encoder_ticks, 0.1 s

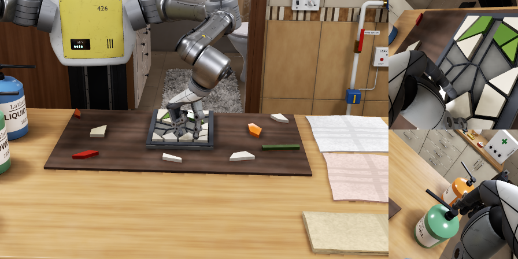R joints 90 70 -45 94 -100 96 -137, 614 -239 321, 0 0 -100, 100 0 0, 104, tips 9 -10 133, 25 112 135, 7 113 135, -11 113 131. L joints 89 51 -84 63 131 -90 -101, 701 270 48, 9 9 -99, 63 77 13, 21, tips 14 -25 134, 17 -76 136, 7 -48 68, -11 -47 60. Torso joints 616. Base. Camera 2103 88 733, -89 13 -43, 13 99 1
3073,2839,1534,3117,909,3143,485,104,9,-10,133,25,112,135,7,113,135,-11,113,131,3060,2623,1095,2765,3534,1020,901,21,14,-25,134,17,-76,136,7,-48,68,-11,-47,60,616,0,0,2048

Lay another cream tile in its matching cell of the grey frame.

3073,2839,1534,3117,908,3143,485,104,9,-10,133,25,112,135,7,113,135,-11,113,131,3065,2625,1099,2765,3536,1013,905,25,14,-23,134,17,-79,135,7,-48,70,-11,-46,62,616,0,0,2048
